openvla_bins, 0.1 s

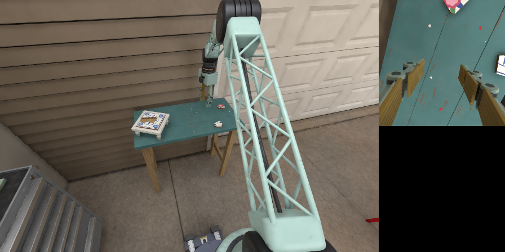R 123 -192 1198, -1 73 68, 46 61 -64, 75. Camera 800, 0 -72 -69

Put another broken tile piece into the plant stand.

148 125 138 128 120 120 108
